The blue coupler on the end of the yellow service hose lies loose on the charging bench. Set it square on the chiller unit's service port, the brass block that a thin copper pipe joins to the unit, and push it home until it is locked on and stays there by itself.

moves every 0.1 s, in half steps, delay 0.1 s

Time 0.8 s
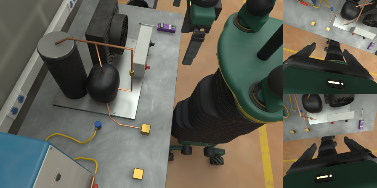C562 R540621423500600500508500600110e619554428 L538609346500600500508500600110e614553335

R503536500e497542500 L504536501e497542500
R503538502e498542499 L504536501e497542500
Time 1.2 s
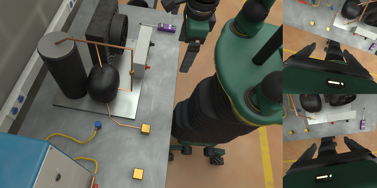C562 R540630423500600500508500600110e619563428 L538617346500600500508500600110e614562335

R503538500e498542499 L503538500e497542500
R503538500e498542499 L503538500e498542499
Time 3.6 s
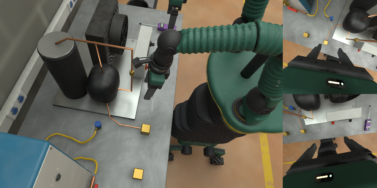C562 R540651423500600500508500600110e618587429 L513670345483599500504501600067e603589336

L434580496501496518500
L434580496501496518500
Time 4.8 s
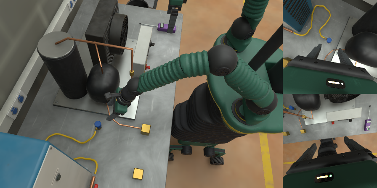C562 R540651423500600500508500600110e619587429 L471723343453588498497501600067e567613341

L445584497500496517500
L450584498500498517500
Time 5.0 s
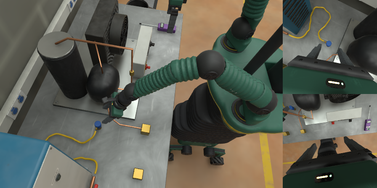C562 R540651423500600500508500600110e619587429 L463734342448585497495501600067e559625343

L462568497500498513500
L478548499
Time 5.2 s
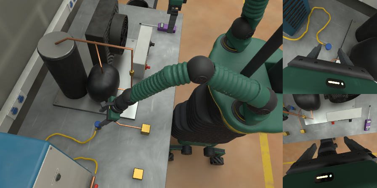C562 R540651423500600500508500600110e619587429 L459743342444583497494500600067e555633344

L490524500
L497508500
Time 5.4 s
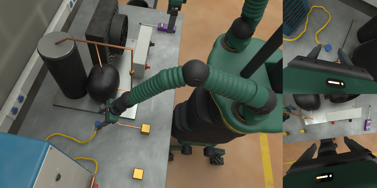C562 R540652423500600500508500600110e619587429 L457746342443582497494500600067e554636344

hold
hold
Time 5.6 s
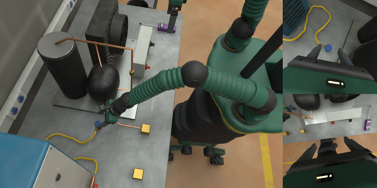C562 R540651423500600500508500600110e619587429 L457746342443582497494500600067e553637344

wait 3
L503494500
L506494499
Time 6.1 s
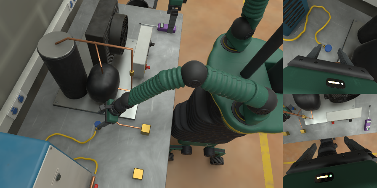C562 R540651423500600500508500600110e619587429 L457746342443582497494500600067e553637344

hold
hold
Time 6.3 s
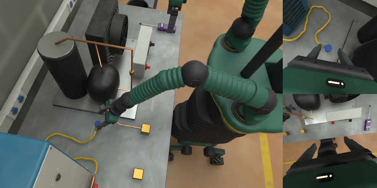C562 R540651423500600500508500600110e619587429 L457746342443582497494500600067e554636344

hold
L496516499
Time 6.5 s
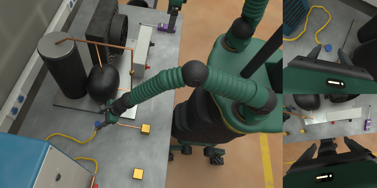C562 R540651423500600500508500600110e619587429 L457746342443582497494500600067e554636344

L490536497
L486546495
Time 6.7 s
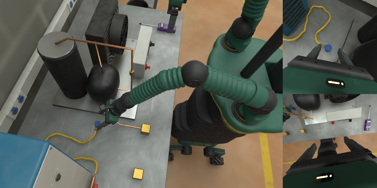C562 R540651423500600500508500600110e619587429 L457749342443582497494500600067e552640344

L488544496
L491534498
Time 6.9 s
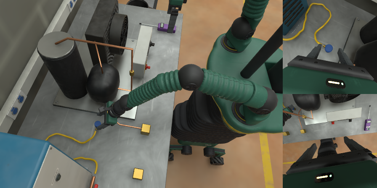C562 R540651423500600500508500600110e619587429 L455754341443582496494500600067e551645343

L496520499
L500508500
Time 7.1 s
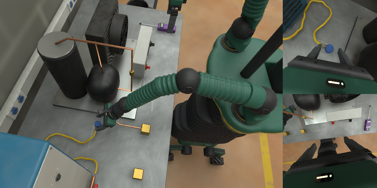C562 R540651423500600500508500600110e619587429 L454758341443582497494500600067e550648343

hold
hold
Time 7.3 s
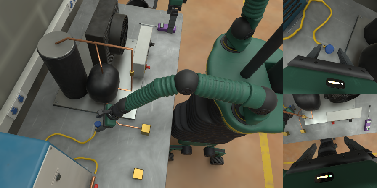C562 R540651423500600500508500600110e619587429 L453758341443582497494500600067e550649343

L502496501500500500460
L502496501500500500460
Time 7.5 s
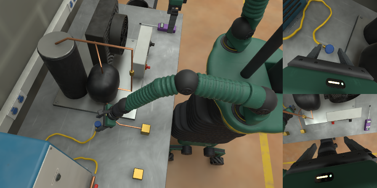C562 R540651423500600500508500600110e619587429 L454758341443582497494500600067e550649343

L503498500499500502460
L503498500499500502460
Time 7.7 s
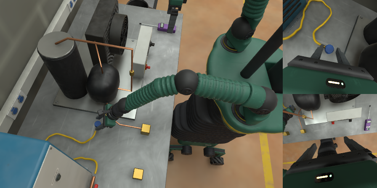C562 R540651423500600500508500600110e619587429 L453758341443582497494500600037e550649343

L503498500500500500490
L501498498501500498490
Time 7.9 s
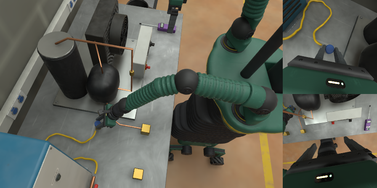C562 R540651423500600500508500600110e619587429 L453758341442582496494500600035e550649344

L503498500500500500490
hold
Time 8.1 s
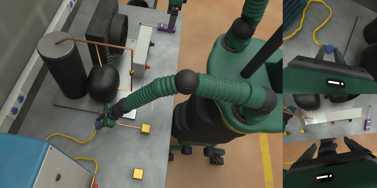C562 R540651423500600500508500600110e619587429 L453758341443582497494500600035e550649343

hold
hold
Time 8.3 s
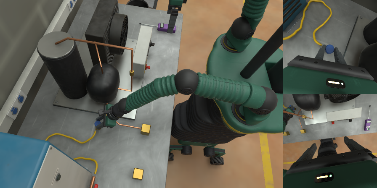C562 R540651423500600500508500600110e619587429 L453758341442582496494500600035e550649344

hold
hold
L501474498
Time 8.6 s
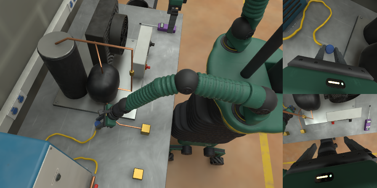C562 R540651423500600500508500600110e619587429 L453758341442582496494500600035e550649344

L503448500
L503416500
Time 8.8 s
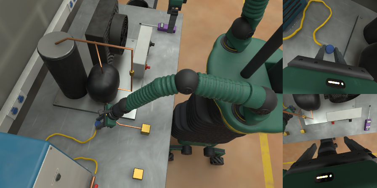C562 R540652423500600500508500600110e619587429 L453756341442582496494500600035e551645343

L513404500
L537410497
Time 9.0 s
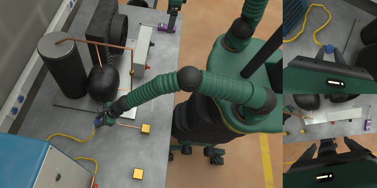C562 R540652423500600500508500600110e619587429 L454747341442582496494500600035e553637343

L565430496
L588458495
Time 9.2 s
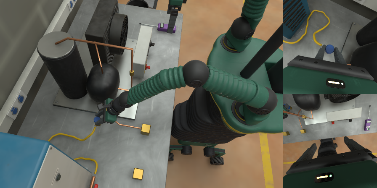C562 R540651423500600500508500600110e619587429 L459739340442582496494500600035e557627343

L601482495
L605494493
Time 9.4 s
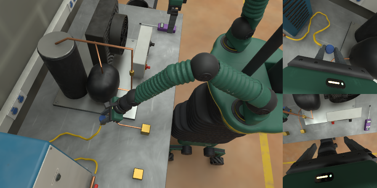C562 R540651423500600500508500600110e619587429 L465736340442582497494500600035e560623343

L606496491
L608498492
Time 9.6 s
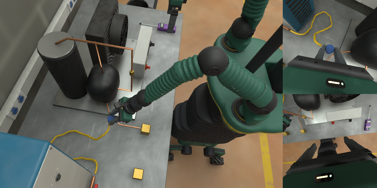C562 R540651423500600500508500600110e619587429 L476735339442581497494500600035e564617344

L608498492
L606496491
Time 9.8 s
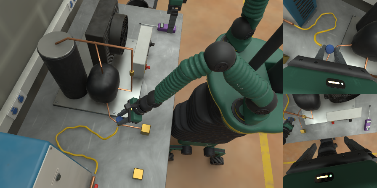C562 R540651423500600500508500600110e619587429 L490735338442582497494500600035e570611345

L605496493
L595500493
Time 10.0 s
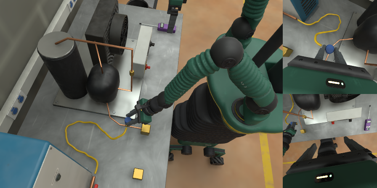C562 R540651423500600500508500600110e619587429 L501735338442582497494500600035e573607345

L584502495
L568506496
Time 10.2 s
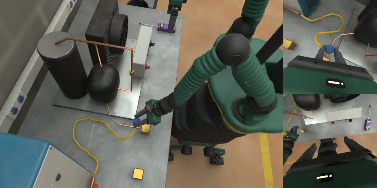C562 R540651423500600500508500600110e619587429 L510735337442582497494500600035e575605346

L552510496
L532516497
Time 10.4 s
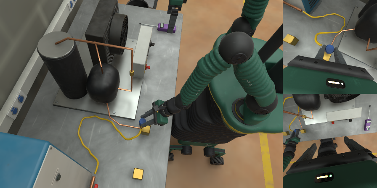C562 R540651423500600500508500600110e619587429 L517736336442582496494500600035e575605346

L518516499
L507510500
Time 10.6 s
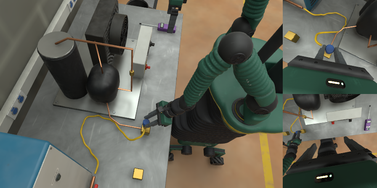C562 R540651423500600500508500600110e619587429 L520738336442582496494500600035e574606346

hold
hold
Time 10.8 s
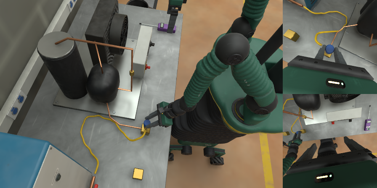C562 R540651423500600500508500600110e619587429 L520739336443582496494500600035e574607347

hold
hold
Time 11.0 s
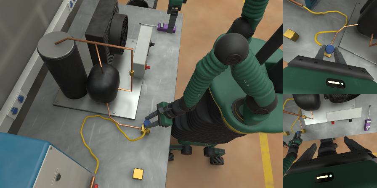C562 R540651423500600500508500600110e619587429 L520739336443582496494500600035e573607347

L501498498
hold
hold
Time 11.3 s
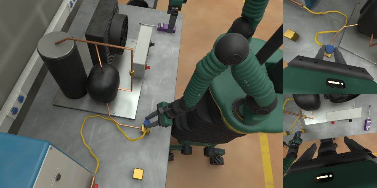C562 R540651423500600500508500600110e619587429 L520740336443582496494500600035e573607346

hold
hold
L502500501
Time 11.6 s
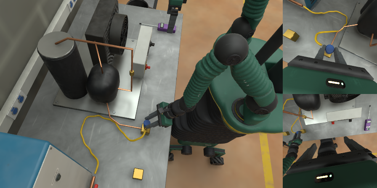C562 R540651423500600500508500600110e619587429 L520740336443582496494500600035e573607347

L503506500
L504508501
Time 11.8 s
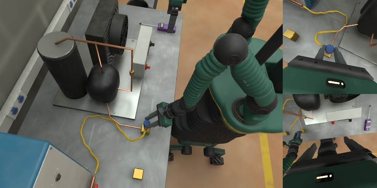C562 R540651423500600500508500600110e619587429 L520741336443582496494500600035e572608347

L504508501
L503508500
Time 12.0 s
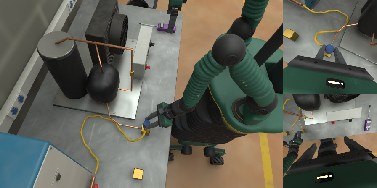C562 R540651423500600500508500600110e619587429 L520742336443582496494500600035e572609347

L503508500
L503508500
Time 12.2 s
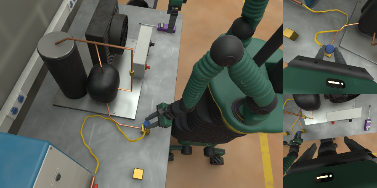C562 R540651423500600500508500600110e619587429 L520743336443582496494500600035e570610347

L503510500
L503508500
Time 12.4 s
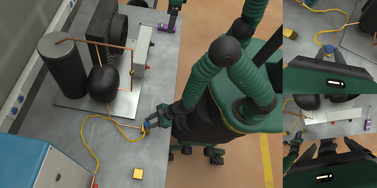C562 R540651423500600500508500600110e619587429 L520744336443582496494500600035e569611347

L503508500
L503508500
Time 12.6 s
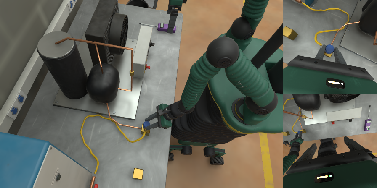C562 R540651423500600500508500600110e619587429 L520746336443582496494500600035e568613348

L503508500
L503496500
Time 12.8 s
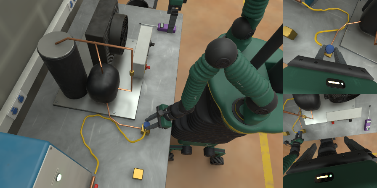C562 R541651423500600500508500600110e619587429 L520746336442581496494500600035e568613348

L503496500
hold
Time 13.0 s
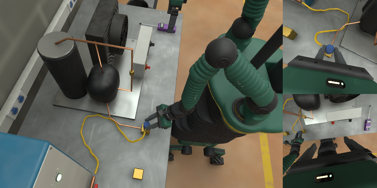C562 R540652423500600500508500600110e619587429 L520746336442582496494500600035e568613348

hold
hold
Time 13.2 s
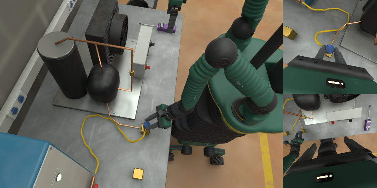C562 R540652423500600500508500600110e619587429 L520746336442582496494500600035e568613348

hold
L503494500
hold
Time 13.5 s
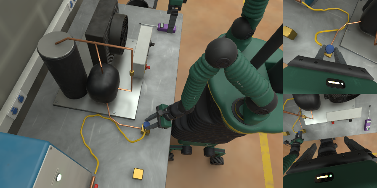C562 R540652423500600500508500600110e619587429 L520746336442582496494500600035e568613348

L503492500
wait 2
L503496500
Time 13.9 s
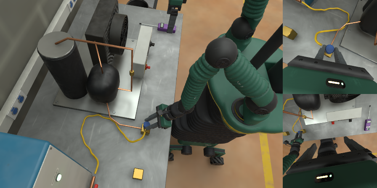C562 R540652423500600500508500600110e619587429 L520746336443582496494500600035e568613348

hold
hold
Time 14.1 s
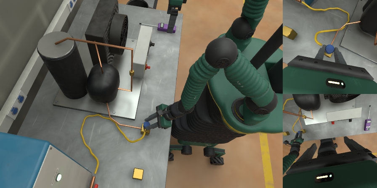C562 R540651423500600500508500600110e619587429 L520746336443582496494500600035e568613348

hold
L503496500500500500517
hold
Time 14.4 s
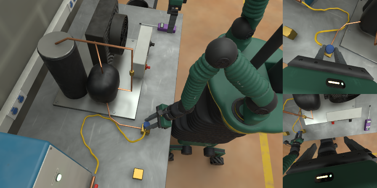C562 R540652423500600500508500600110e619587429 L520746336443582496494500600036e568613347

hold
hold
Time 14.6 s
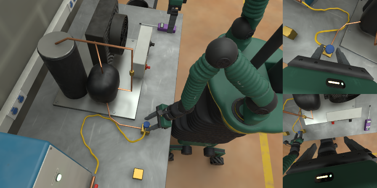C562 R540651423500600500508500600110e619587429 L520746336443582496494500600052e568612347

L502490501500500500528
L502472501
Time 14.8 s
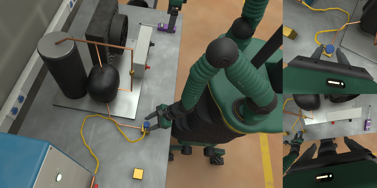C562 R540651423500600500508500600110e619587429 L520746336443582496494500600059e569612347

L503448500
L504428498
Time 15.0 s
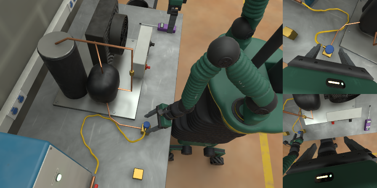C562 R540652423500600500508500600110e619587429 L520742336443582496494500600080e573608347

L503416500
L502412501
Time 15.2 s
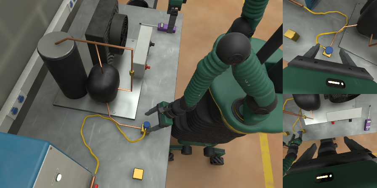C562 R540652423500600500508500600110e619587429 L520734336443582496494500600080e580601345

L502418501
L502436501
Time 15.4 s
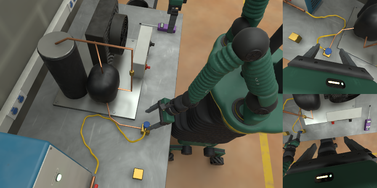C562 R540651423500600500508500600110e618587429 L520727336443582496494500600080e585598344

L501456498
L500478500
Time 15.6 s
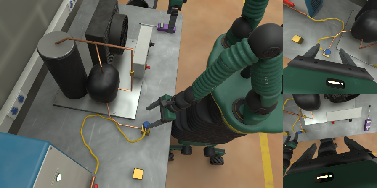C562 R541651423500600500508500600110e618587429 L520719336443582497494500600080e594592342

L500492500
hold
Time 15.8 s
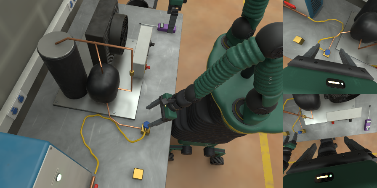C562 R540651423500600500508500600110e618587429 L520718336443582496494500600080e595592342

hold
hold
